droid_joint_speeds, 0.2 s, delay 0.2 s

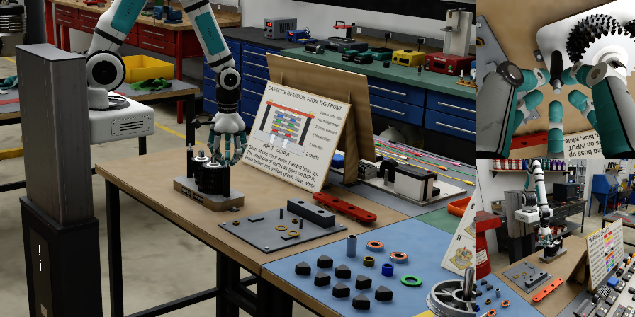R joints 23 20 136 0 24 -41, 393 -140 150, 0 0 -100, 95 31 0, 31, tips 0 -24 147, 23 -7 147, 14 19 146, -14 19 147, -23 -7 147. Torso joints 839. Base. Camera -803 -1834 817, 56 77 -31, 81 -59 2

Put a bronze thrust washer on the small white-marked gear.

[0.00, 0.00, 0.00, 0.00, 0.00, 0.00, 0.80, 0.000, 0.000, 0.000, 0.000, 0.000, 0.000, 0.000, 0.000, 0.000, 0.000, 0.000, 0.000, 0.000, 0.000, 0.000, 0.000, 0.000, 0.000, 0.00]
